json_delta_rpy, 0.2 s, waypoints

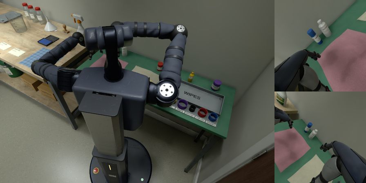R 436 68 260, 0 0 -100, 100 0 0, 96, tips 15 -12 123, 24 105 124, 6 106 125, -10 40 67, -21 39 59. L 583 312 76, 0 -2 -100, -88 47 -1, 96, tips 15 12 123, 24 -105 124, 6 -106 125, -10 -40 66, -22 -39 60. Base. Camera -417 -159 867, 65 8 -75, 16 -99 3

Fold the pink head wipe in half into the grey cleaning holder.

{"right": {"position": {"x": 3.5, "y": 2.4, "z": -8.3}, "thumb": {"thumb_x": 0.0, "thumb_y": 2.0, "thumb_z": 1.0}, "index": {"index_x": 0.0, "index_y": -3.0, "index_z": 1.0}, "middle": {"middle_x": 0.0, "middle_y": -2.0, "middle_z": 0.0}, "ring": {"ring_x": 0.0, "ring_y": 0.1, "ring_z": -0.5}, "little": {"little_x": 0.3, "little_y": 0.0, "little_z": 0.0}}, "left": {"position": {"x": 2.4, "y": 2.5, "z": -1.9}, "rotation": {"roll": 0.7, "pitch": -0.1, "yaw": 0.0}, "thumb": {"thumb_x": 0.0, "thumb_y": -2.0, "thumb_z": 1.0}, "index": {"index_x": 0.0, "index_y": 3.0, "index_z": 1.0}, "middle": {"middle_x": 0.0, "middle_y": 2.0, "middle_z": 0.0}, "ring": {"ring_x": 0.0, "ring_y": -0.1, "ring_z": -0.2}, "little": {"little_x": 0.5, "little_y": 0.0, "little_z": 0.6}}}
